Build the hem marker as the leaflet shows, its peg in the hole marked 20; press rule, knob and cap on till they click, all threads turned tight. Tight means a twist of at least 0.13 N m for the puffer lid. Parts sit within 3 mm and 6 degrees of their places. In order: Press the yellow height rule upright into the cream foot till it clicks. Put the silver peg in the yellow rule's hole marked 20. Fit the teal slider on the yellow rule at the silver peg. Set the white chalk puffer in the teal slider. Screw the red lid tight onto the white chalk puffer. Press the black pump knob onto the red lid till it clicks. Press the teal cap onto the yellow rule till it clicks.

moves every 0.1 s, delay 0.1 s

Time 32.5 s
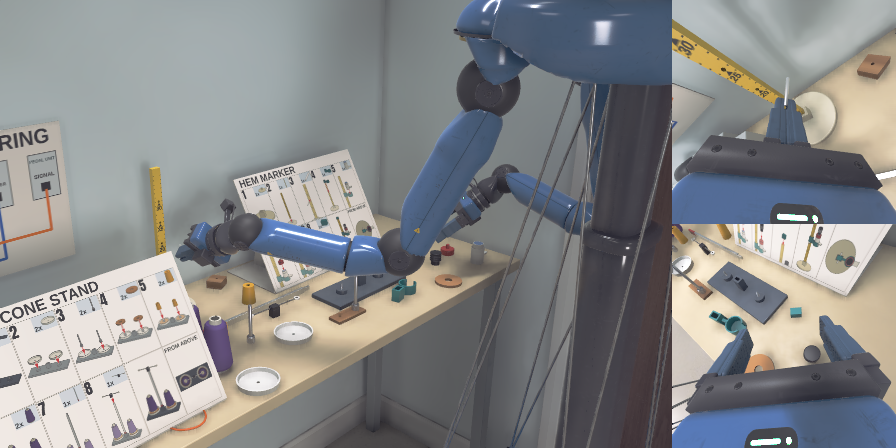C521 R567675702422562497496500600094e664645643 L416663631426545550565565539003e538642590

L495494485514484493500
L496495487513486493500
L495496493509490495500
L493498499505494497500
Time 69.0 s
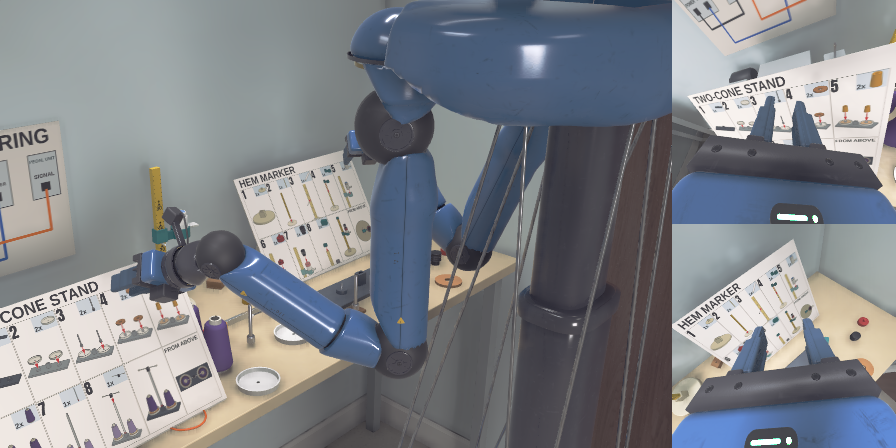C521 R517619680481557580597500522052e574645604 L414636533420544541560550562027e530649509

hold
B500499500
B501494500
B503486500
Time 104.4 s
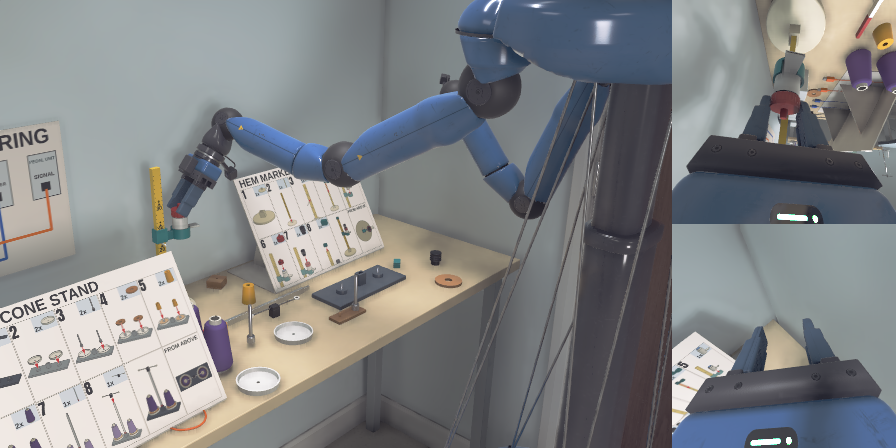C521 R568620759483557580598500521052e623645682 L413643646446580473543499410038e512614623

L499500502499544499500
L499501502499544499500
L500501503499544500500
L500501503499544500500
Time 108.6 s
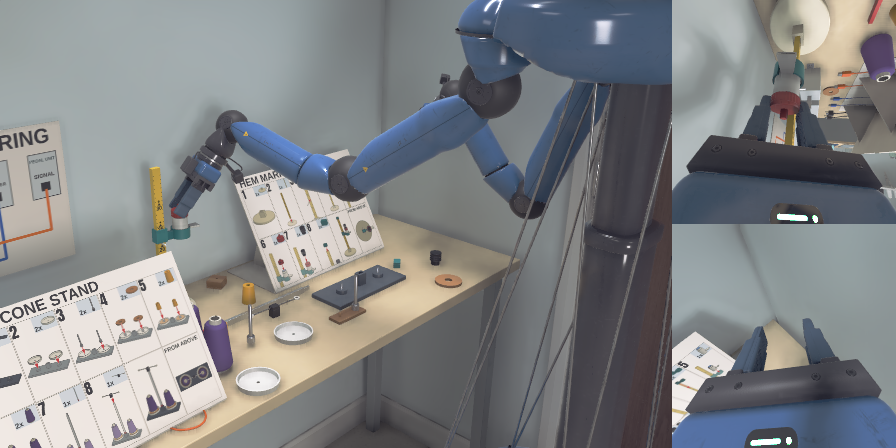C521 R568620759483557580598500521052e623645682 L413643647442580482528499404038e515620618

L499500503499544499500
L500501503499544500500
L501500502499545500500
L501500502499543499500
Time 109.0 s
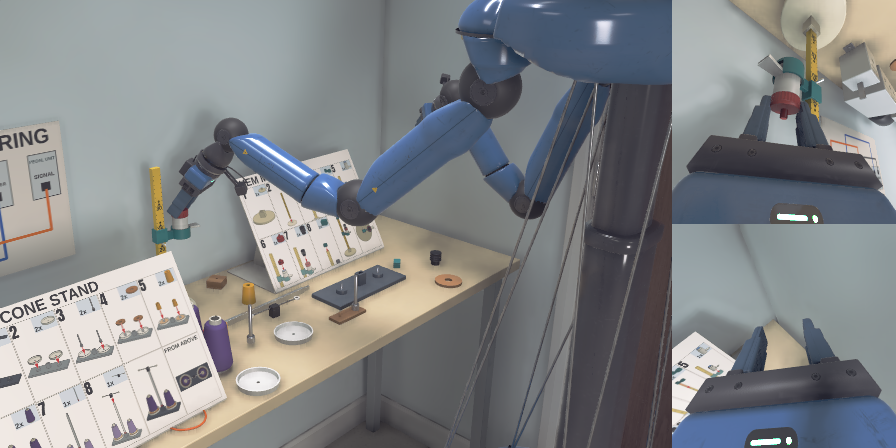C521 R568620759483557580598500521052e623645682 L413643648444580521461497408037e515624608

L501500501500534499500
L501500501500524499500
L500500500500513500500
L500500500
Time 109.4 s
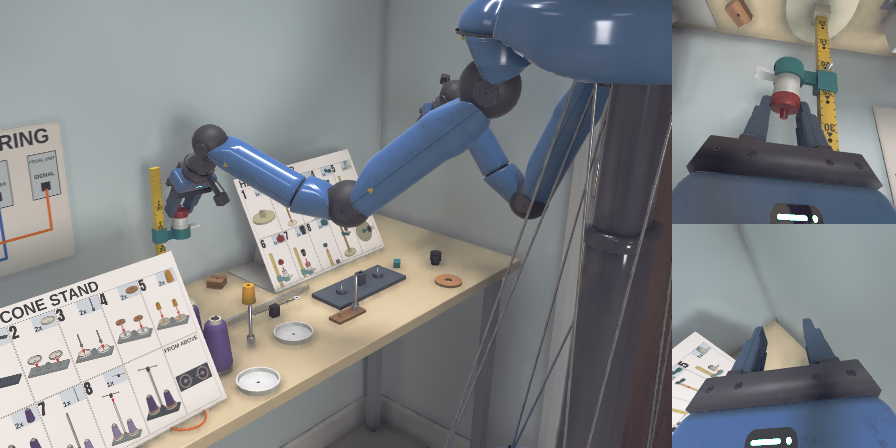C521 R568620759483557580598500521052e623645682 L413643649460581544423497436037e510621604

hold
hold
L500500500500500500511
hold
hold
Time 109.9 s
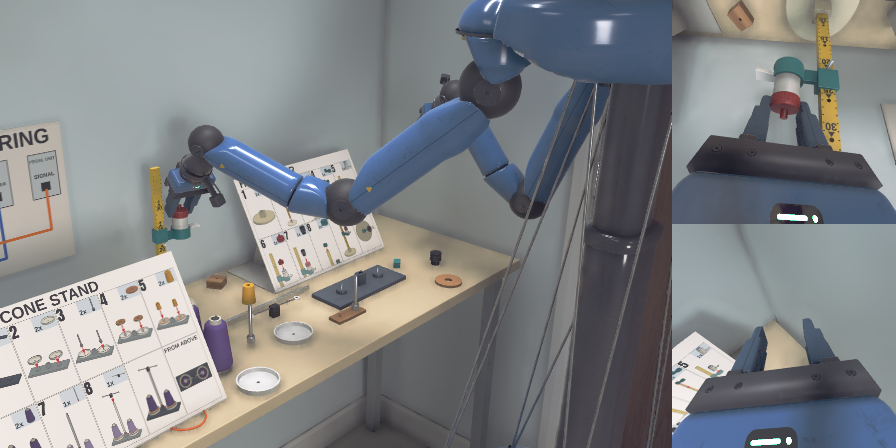C521 R568620759483557580598500521052e623645682 L413643649460581544423497436038e510621604

hold
hold
hold
L500499499500498500500
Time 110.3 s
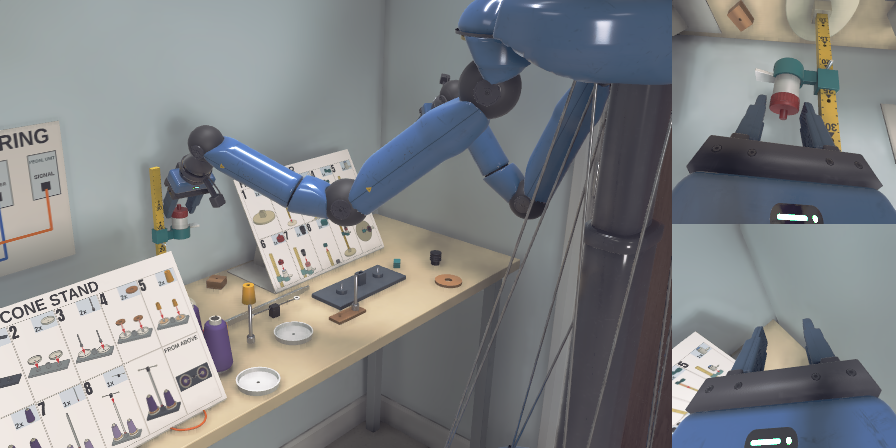C521 R568620759483557580598500521052e623645682 L413644649460581544423497436048e510621604

L500499499500492500500
L499500500500484500500
L499500499500473500500
L499500498501464501500
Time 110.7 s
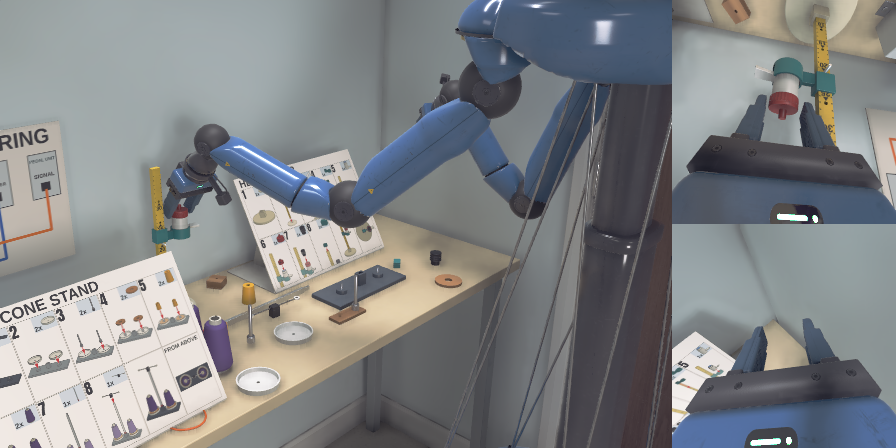C521 R568620759483557580598500521052e623645682 L413644648449581529448497415048e513623606

L499499498501460501500
L500499498501459501500
L500500498500459501500
L500500498500459501500
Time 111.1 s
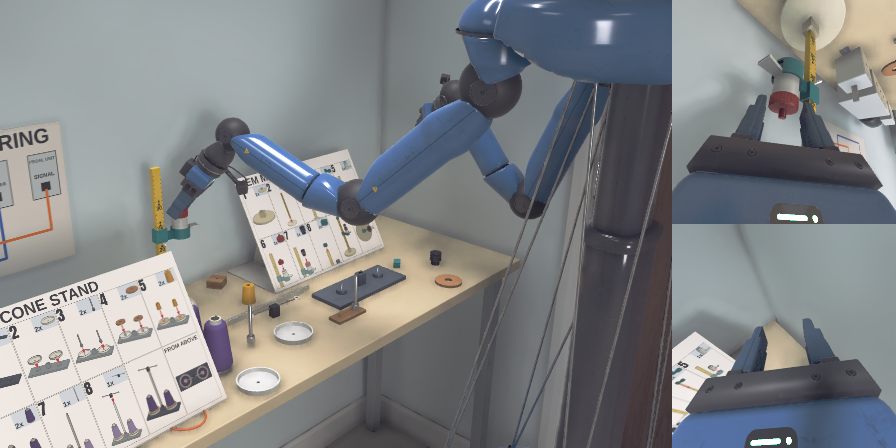C521 R568620759483557580598500521052e623645682 L412644647440580494508498400048e516623615

L500499497501459501500
L501499497501461501500
L502499498501469501500
L502499500501479500482
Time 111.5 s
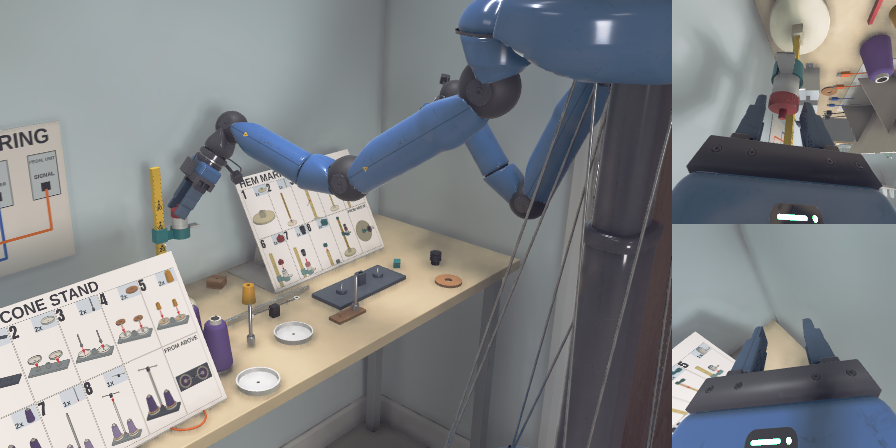C521 R568620759483557580598500521052e623645682 L413644646448579467554500416048e511611625

L501499499500489500500
hold
hold
L500500500
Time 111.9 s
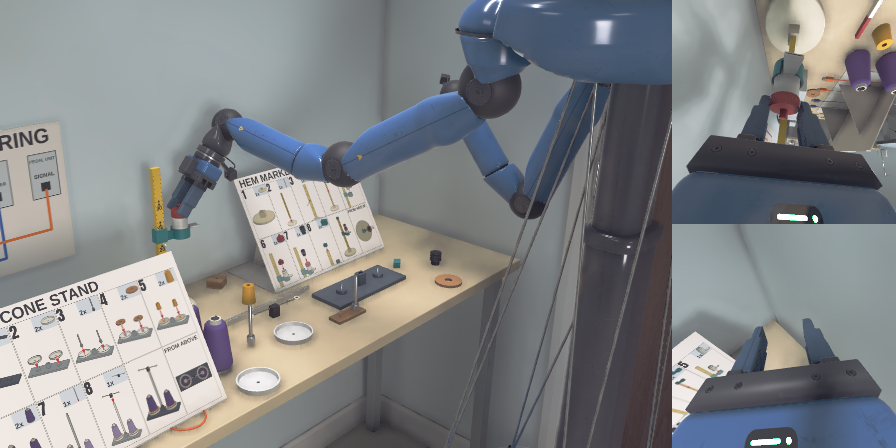C521 R568620759483557580598500521052e623645682 L413643646452579462562500421038e509608627

hold
L500500500500501500500
L500500500500507500500
L499500501500514499490
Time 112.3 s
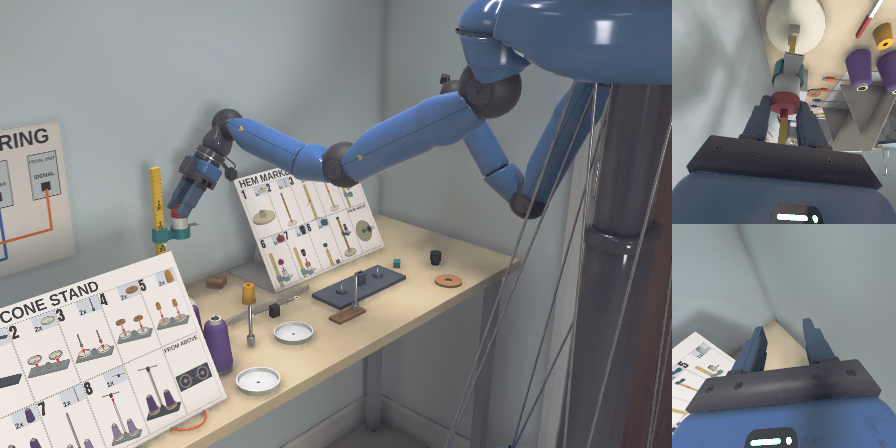C521 R568620759483557580598500521052e623645682 L413643646450579464558499419038e510609626

L499500501500524499500
L499500501500533499500
L500500501499538500500
L500500502499539500500
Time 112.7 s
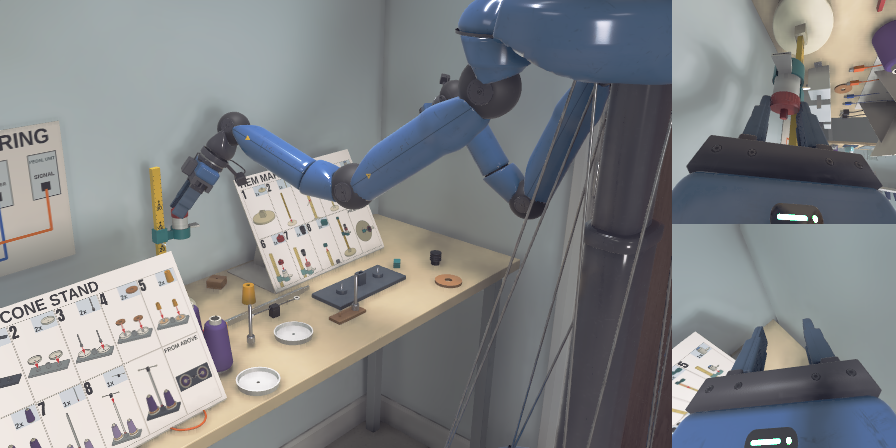C521 R568620759483557580598500521052e623645682 L413643647440580490515498401038e515621618

L500500502499538499500
L500500502499536499500
L500500502499528500500
L500500501500519500500
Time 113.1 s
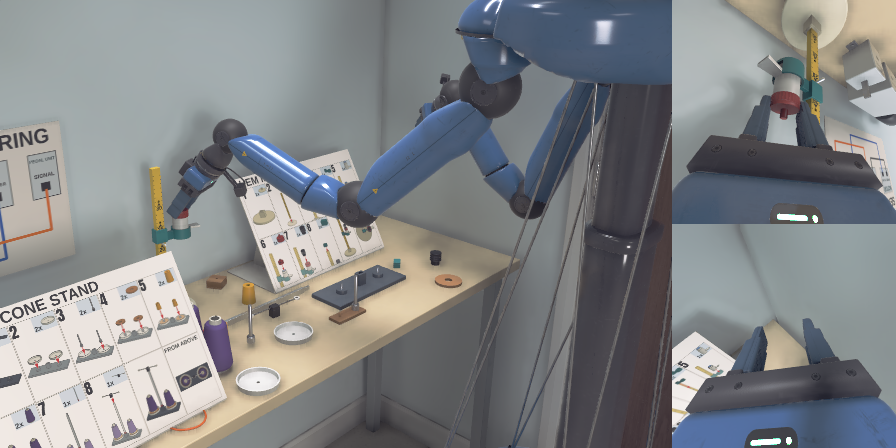C521 R568620759483557580598500521052e623645682 L413643648444580519464497407038e516624609

L500500501500510500500
hold
hold
L500500501500507500500
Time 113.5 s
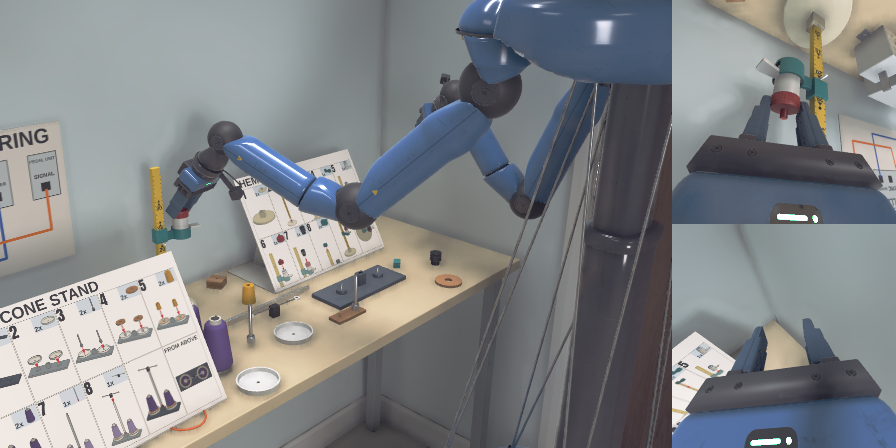C521 R568620759483557580598500521052e623645682 L413643648446580524456497410038e515624608

L500500501500514500500
L500500501500516500500
L500500501500515500500
L500500501500509500500
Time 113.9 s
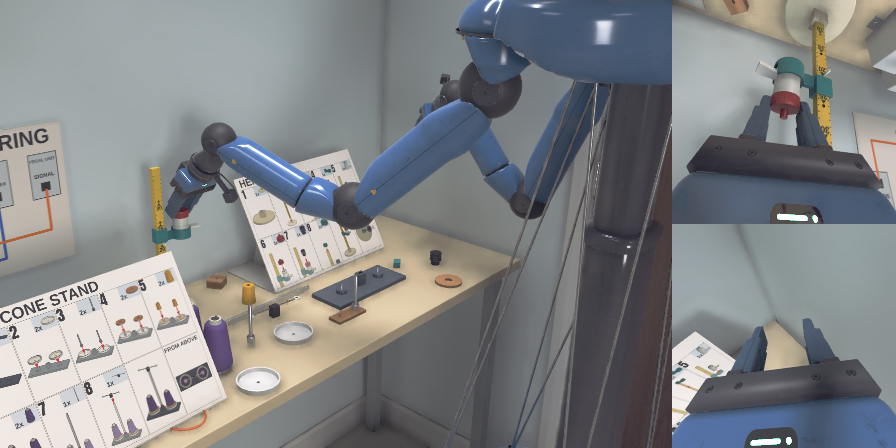C521 R568620758483557580598500521052e623645682 L413644648452581535438498421038e513623606

hold
L499500501
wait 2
L499500500500498501500
L499500500500494501500
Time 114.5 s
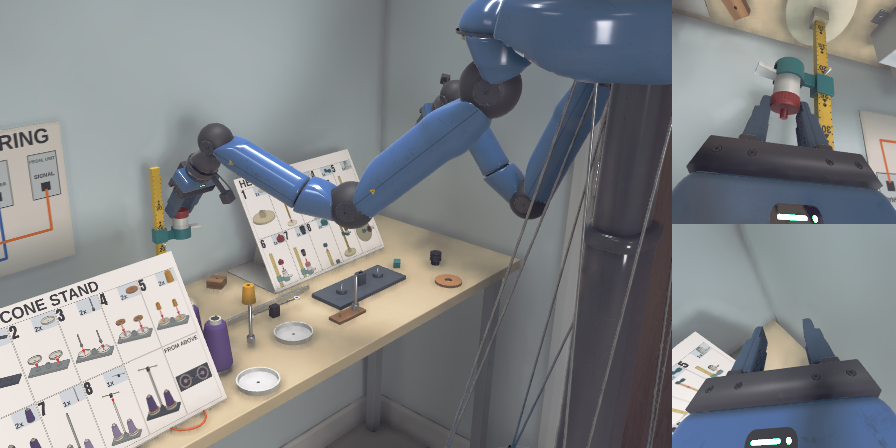C521 R568620759483557580598500521052e623645682 L413643648453581535438498422038e513623606

L499500500500489500500
L499499499500485500500
L499499498500486500500
L500499499500490500515
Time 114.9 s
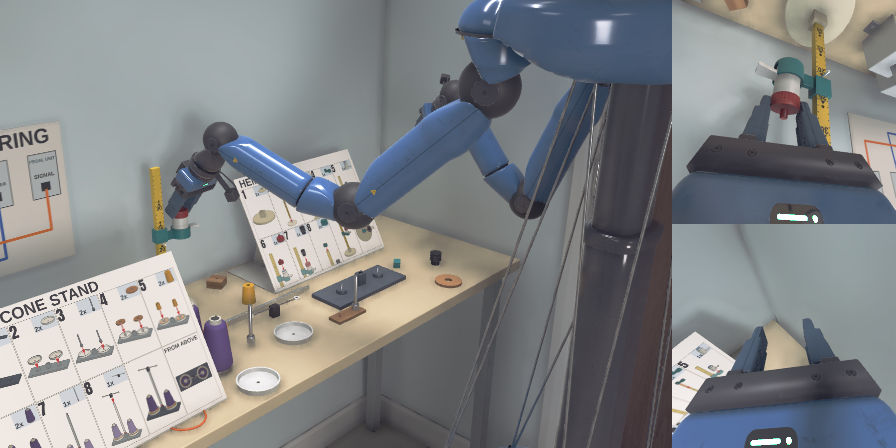C521 R568620759483557580598500521052e623645682 L413643648447581526452498412038e515624608

L501499500500495500500
hold
hold
hold
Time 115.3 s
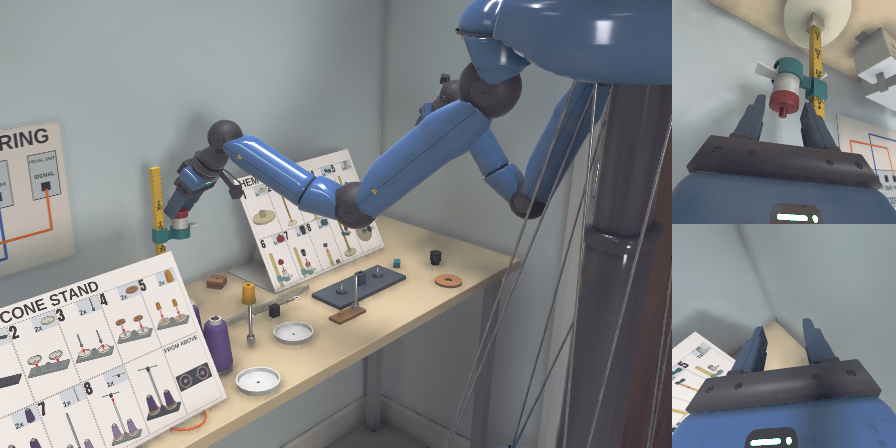C521 R568620759483557580598500521052e623645682 L413643648446581523458498409053e515624609

hold
L503496499
L506491497
L512484495500500499500
L520478495500499498500
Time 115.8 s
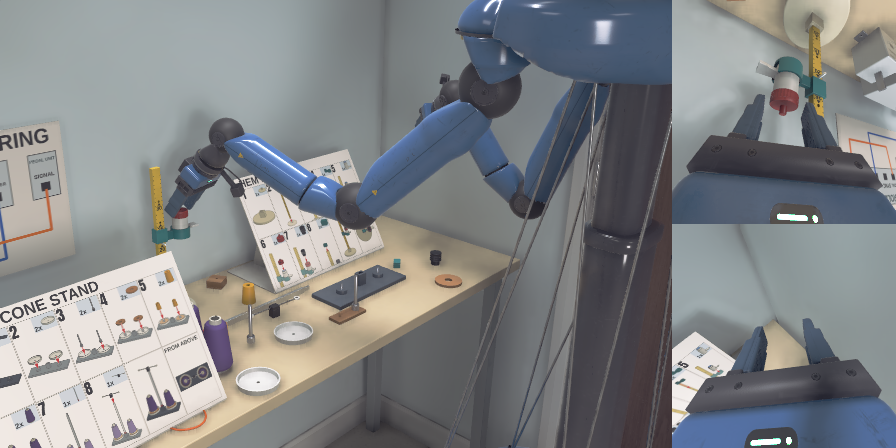C521 R568620759483557580598500521052e623645682 L415641647446581523458498409053e516625608

L529484498501496495500
L538495502503494491500
L545508508504492488500
L549518512505490486500
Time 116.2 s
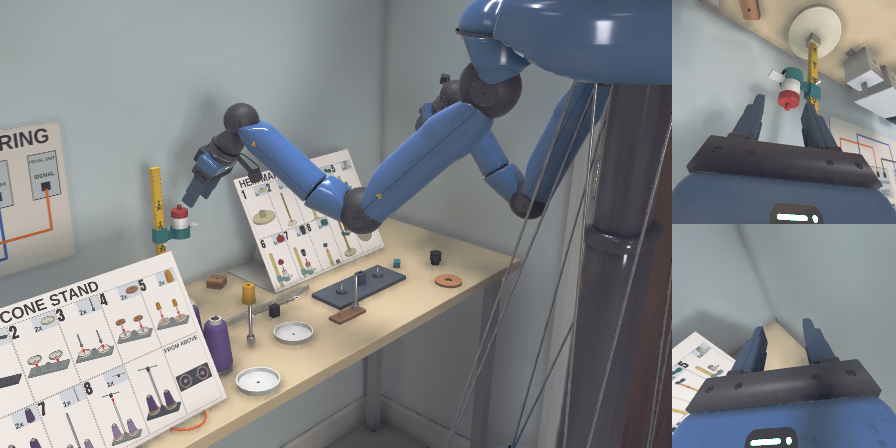C521 R568620759483557580598500521052e623645682 L432637648454586522466506406053e521629609

L551523513505489484500
L551523513505489484500
L551523513505489484500
L552523513505489484500
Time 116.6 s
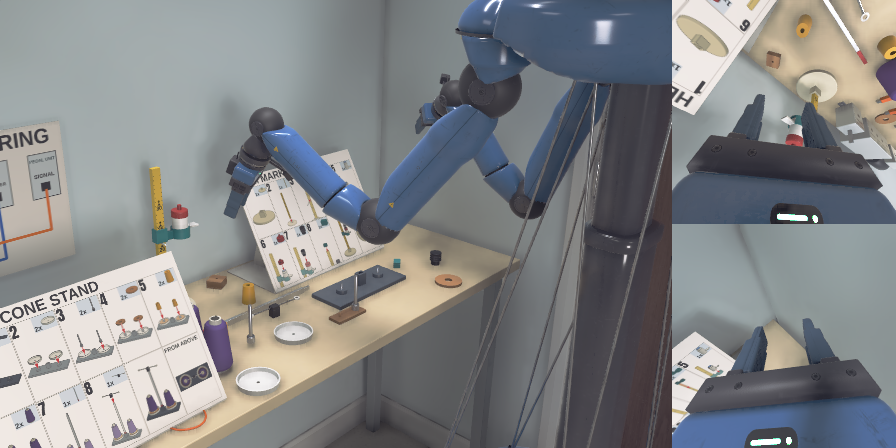C521 R568620759483557580598500521052e623645682 L451645653468592523483518403053e531635609

L552523513505489484500
L552523514505489484500
L552521515505489484500
L551519517506489484500
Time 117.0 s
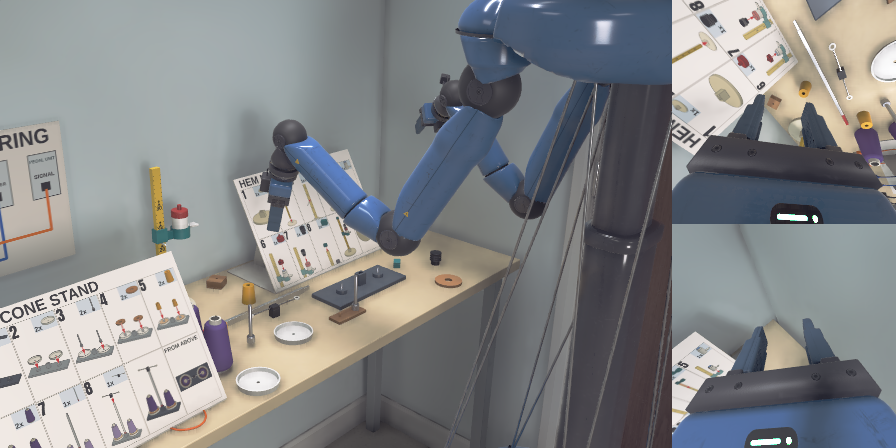C521 R568620759483557580598500521052e623645682 L476656660488596527508528404053e541641607

L550518520506490484500
L550516522505490484500
L550514524505489484500
L550513525506489484500
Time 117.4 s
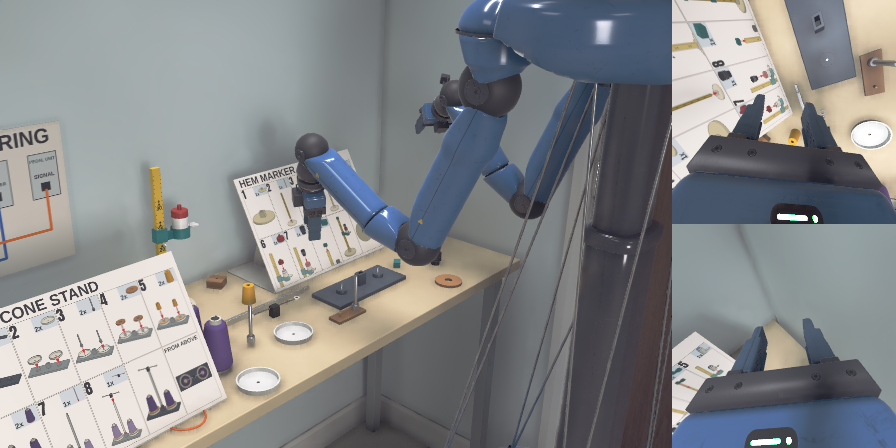C521 R568620759483557580598500521052e623645682 L498664670505594534531531410053e551644605

L549513525506489484500
L549513525505489484500
L549513526505489484500
L549513526506489484500
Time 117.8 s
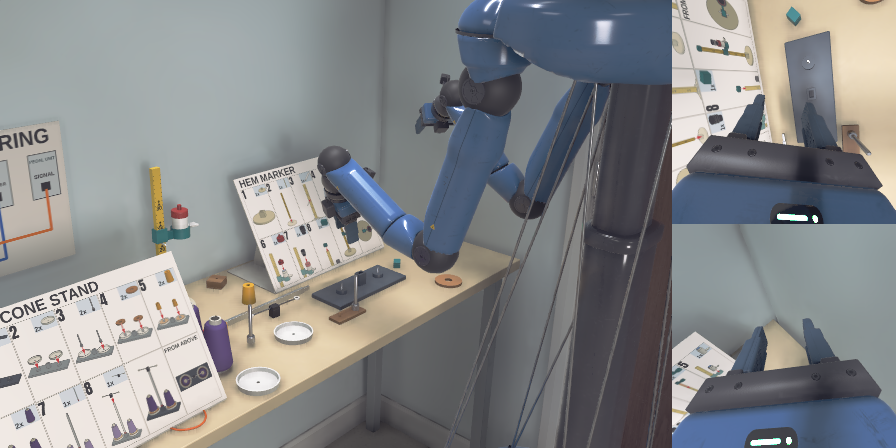C521 R568620759483557580598500521052e623645682 L517669680518589543550529418053e560647602

L549512526506489484500
L549512525506489485500
L549512526506489485500
L548512526506489484500
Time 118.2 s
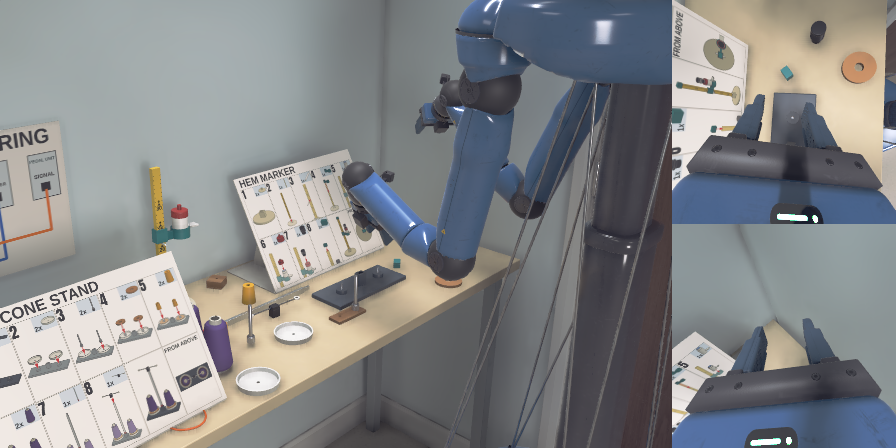C521 R568620759483557580598500521052e623645682 L538674692529579554569522431053e567649597

L548512525506489484500
L547511525506489484500
L545511525506490485500
L541510523505490487500
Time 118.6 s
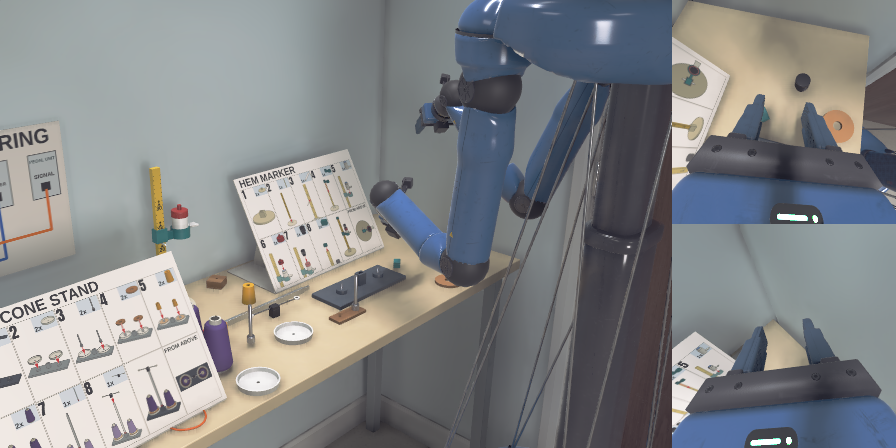C521 R568620759483557580598500521052e623645682 L559679703537566566583509445053e572649593

L532508516504492490500
L520505510503495493500
L509502505
hold
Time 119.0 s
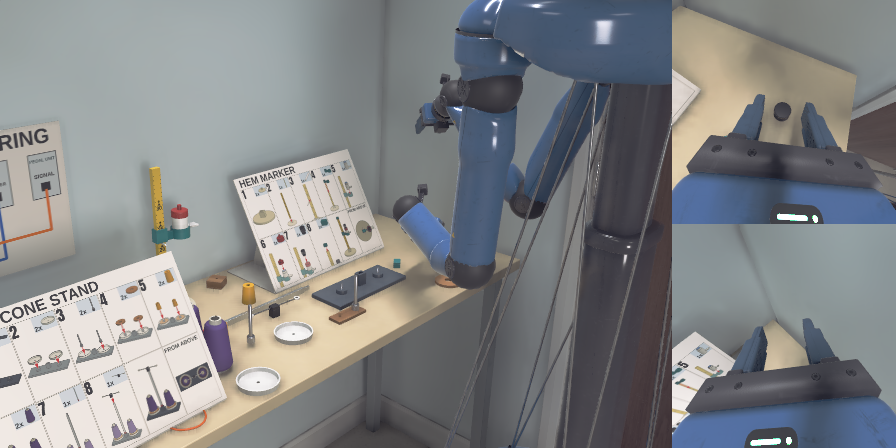C521 R568620759483557580598500521052e623645682 L571683710538558573589500453053e573649591

hold
L501505502500500500497
L502512504500500500495
L503520507
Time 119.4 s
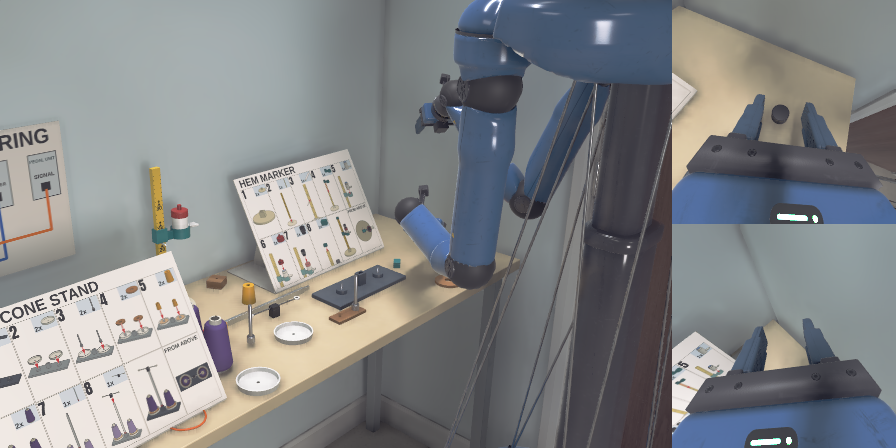C521 R568620759483557580598500521052e623645682 L571684711538557573589500454053e573649592

L504526509
L505525508
L504520506
L502512504
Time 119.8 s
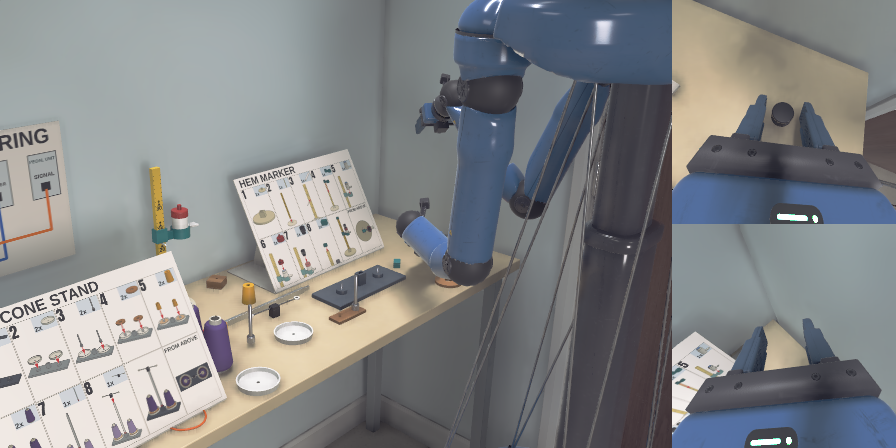C521 R568620759483557580598500521052e623645682 L573695714538557573588500453048e572649596

L501507501
hold
hold
L500499500500500499460
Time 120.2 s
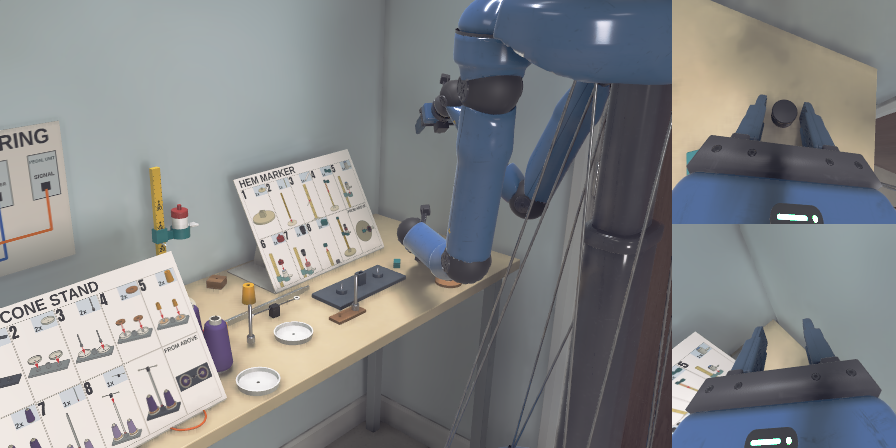C521 R568620759483557580598500521052e623645682 L574698715538557573589500453048e572649596

L500500500500500499460
L500500500500500500460
L500499500500500500460
L500499500500500500470
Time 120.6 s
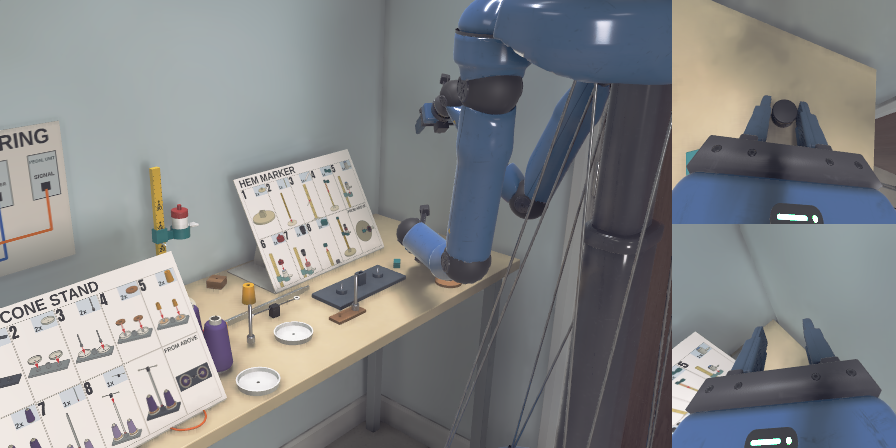C521 R568620759483557580598500521052e623645682 L574698715538557573589500453030e571649597

hold
hold
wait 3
L501497500
L500492500
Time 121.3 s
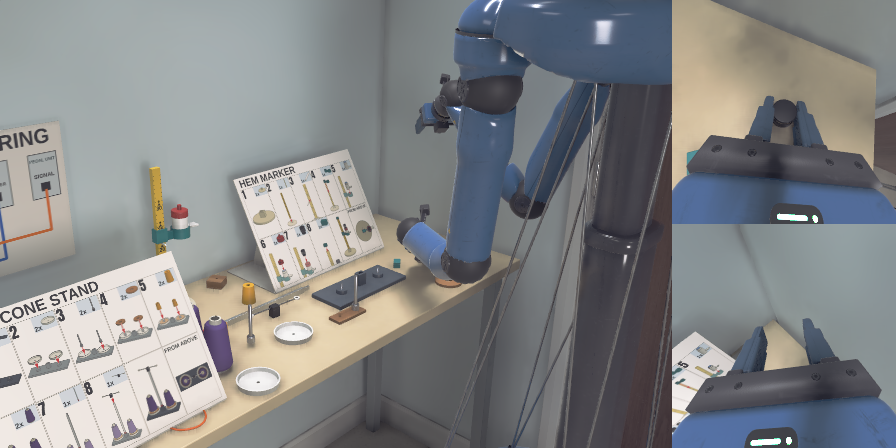C521 R568620759483557580598500521052e623645682 L574697715538557573589500453029e572649597

L495485498500499500500
L487480495500497500500
L475479490500494500500
L464479487500492500500
